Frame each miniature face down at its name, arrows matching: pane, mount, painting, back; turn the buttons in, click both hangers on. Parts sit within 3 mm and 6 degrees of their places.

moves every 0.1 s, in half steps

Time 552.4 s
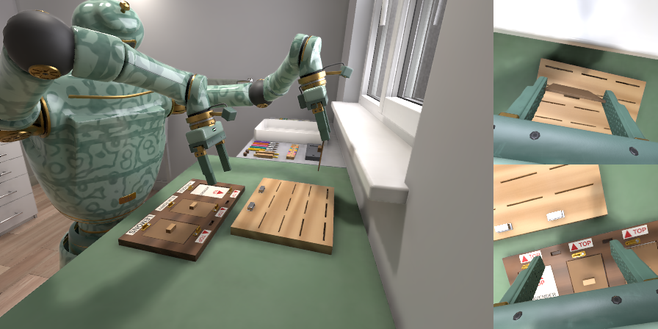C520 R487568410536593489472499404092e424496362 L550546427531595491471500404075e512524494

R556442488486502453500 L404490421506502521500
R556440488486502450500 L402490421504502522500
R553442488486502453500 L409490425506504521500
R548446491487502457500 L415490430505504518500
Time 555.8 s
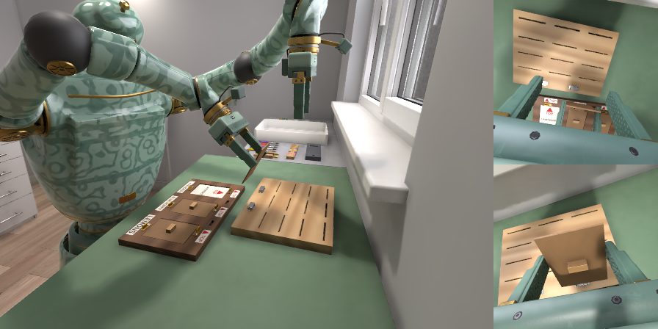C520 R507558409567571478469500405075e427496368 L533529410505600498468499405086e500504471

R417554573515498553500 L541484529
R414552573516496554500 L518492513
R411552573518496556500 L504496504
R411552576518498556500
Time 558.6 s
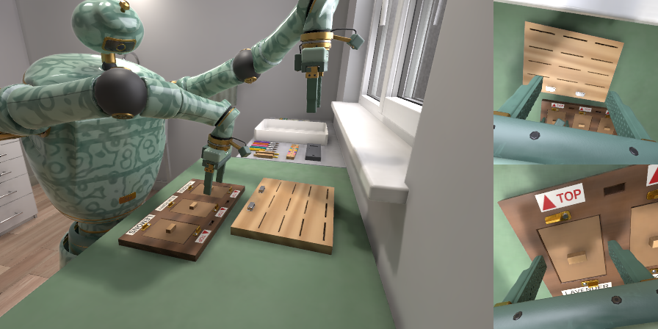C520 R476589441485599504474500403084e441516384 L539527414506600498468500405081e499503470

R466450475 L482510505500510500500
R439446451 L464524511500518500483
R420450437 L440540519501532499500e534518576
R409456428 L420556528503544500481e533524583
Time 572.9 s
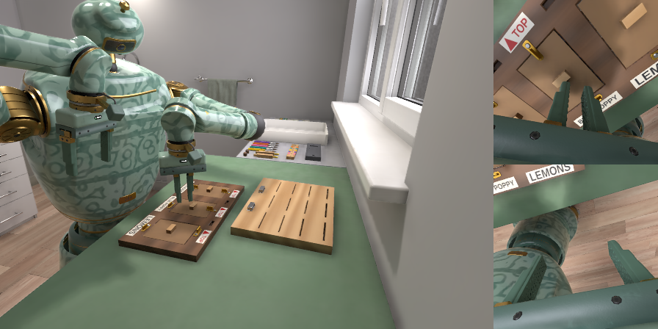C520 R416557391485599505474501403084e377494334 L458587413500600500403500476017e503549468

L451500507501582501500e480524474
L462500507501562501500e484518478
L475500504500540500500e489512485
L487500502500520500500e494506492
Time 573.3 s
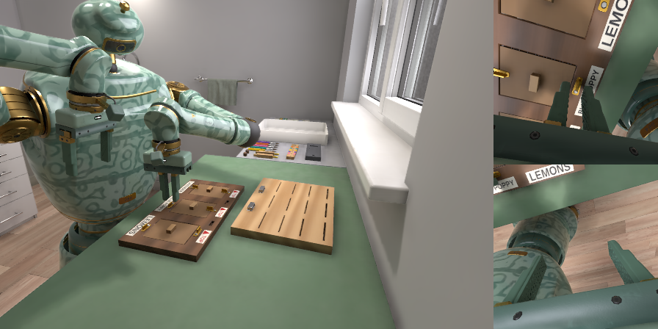C520 R416558391485599505474501403084e377494334 L450587414500600500403500524017e499553463

hold
hold
hold
hold
L499508501
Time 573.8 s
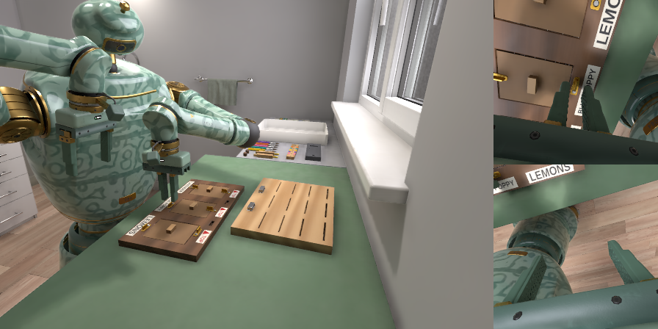C520 R416557391485599505474501403084e377494334 L450587414500600500403500526017e499553463

L497516500500500500497
L497520500499500501500
L500518500499498501486
hold
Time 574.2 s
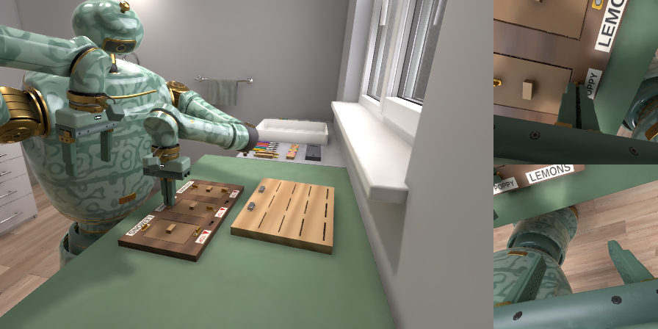C520 R416557391485599505474501403084e377494334 L449591414499600500403499525002e498556464

L499508501
L500512500
L501518501500496500500
L503518500500476500500e499514507
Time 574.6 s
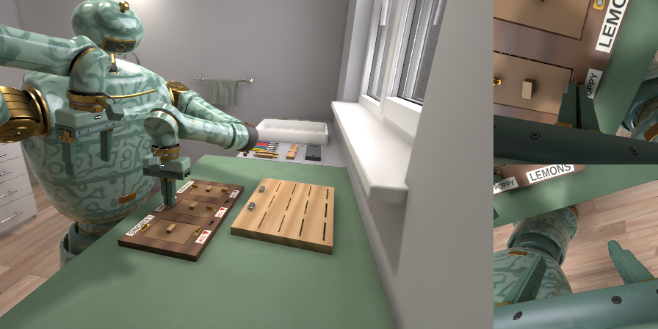C520 R415557392485599505474501403084e377494334 L449591414499600500402499522002e498556464

L506518500500450500500e503504508
L510518501500426500500e509492511
L511518502500408500500e512484513
L512518505500398500500e515478513
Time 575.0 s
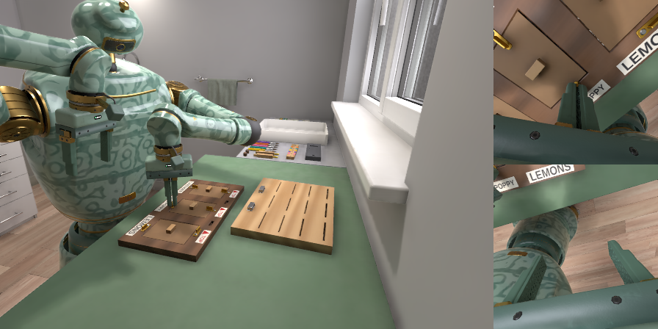C520 R415557392485599505474501403084e377494334 L451591414499600499407499464002e500552466

L512518508500390500500e515476513
L510518509501394501500e512476513
L508518509501400501500e511478512
L505518510501418501500e508482509
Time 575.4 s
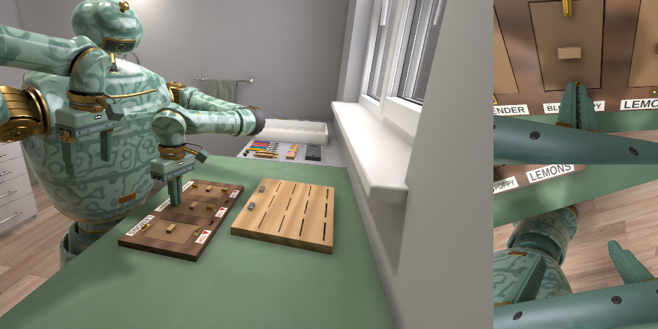C520 R415557392485599505474501403084e377494334 L453591416500600499456499410002e504544468

L503518508501436501500e505488507
L502516504501462501500e502498504
L501512501
L500510500501498501500
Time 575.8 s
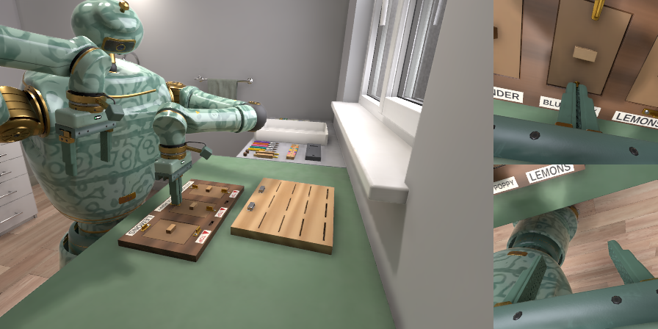C520 R415558391485599505474501403084e377494334 L453591416500600499476499403003e504541469

L500506500501500501512
hold
L500502500499500501500
hold
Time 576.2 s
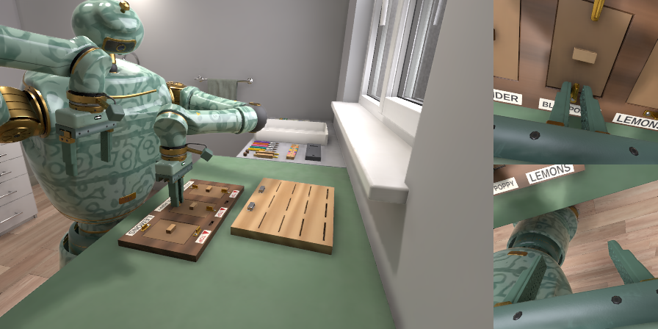C520 R416557391485599505474501403084e377494334 L454592416499600499475499403015e504541469

L497496500500502500500
L497484497500506500500
L495470490500516500500
L488476471500544500500e484500470
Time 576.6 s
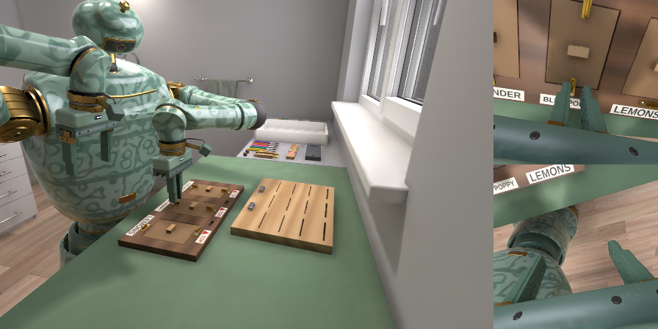C520 R416557391485599505474501403084e377494334 L453587415499600499465499406015e504539468

L481492452501572499503e472526454
L478500440501588499500e463538446
L476500436501596499500e456540445
L475500438500598500500e451538446
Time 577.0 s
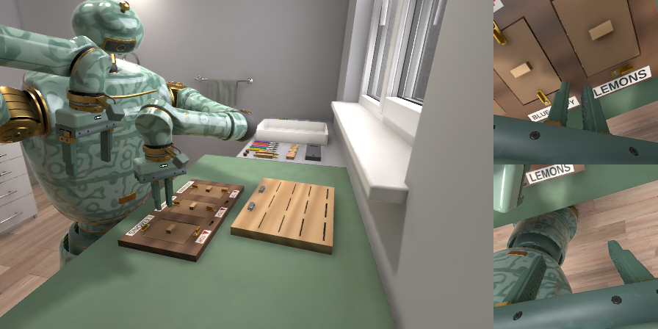C520 R416557391485599505474501403084e377494334 L449587403499600501420500441018e496545456

L475500438500598500500e446538449
L476502439499592499500e445534454
L478500446499582499500e455516460
L483500459499564499500e467506471
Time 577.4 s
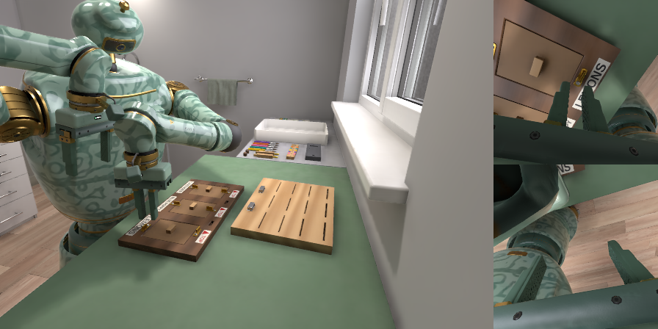C520 R416558391485599505474501403084e377494334 L443587389500600501401499511018e485551446

L490500472499542499500e479500481
L495500488499520499500e491498492
hold
hold
hold
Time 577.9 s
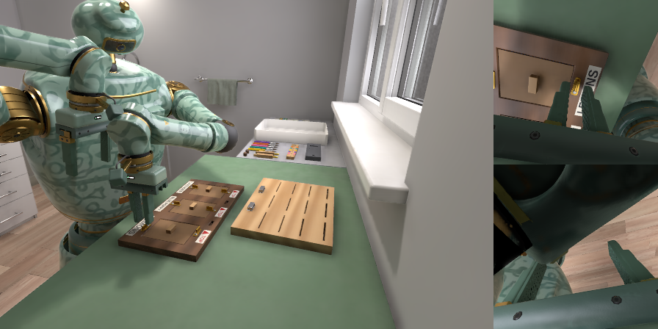C520 R416558391485599505474501403084e377494334 L442587386500600500403500525018e483551444

L499508501
L499516501499502501497
L497518500
L497516500499500501484
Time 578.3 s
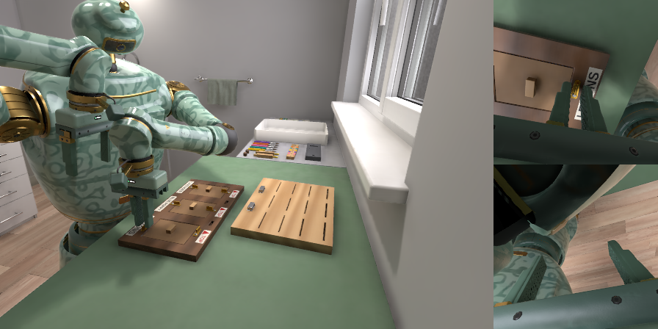C520 R416558391485599505474501403084e377494334 L442590386499600500403500525015e482554444

L499510501
L499508501
L499514501
L499518501501496501500
L501520501501476501500
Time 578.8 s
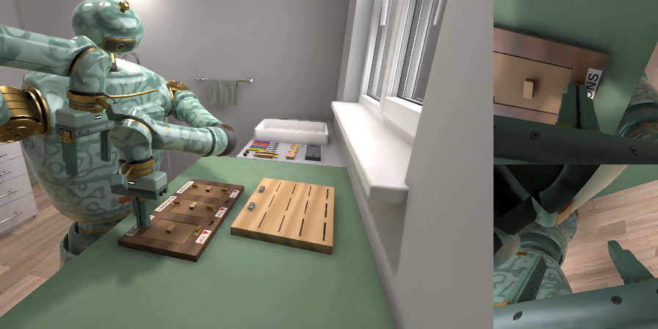C520 R416557392485599505474501403084e377494334 L442590386499600499403499524002e482554445

L504520501501450501500e506504505
L509520502501426501500e510498506
L510518504501408501500e515488508
L512518505501396501500e518482510
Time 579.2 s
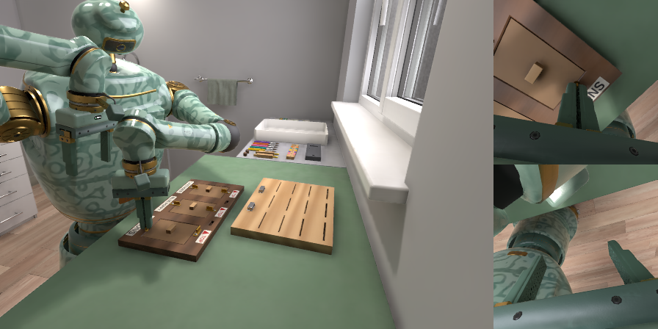C520 R415558392485599505474501403084e377494334 L444590386499600499403499474002e485550445

L510518506501390501500e518478510
L509518508501394501500e516476509
L508518509501402501500e515478508
L505518510501416501500e510482504
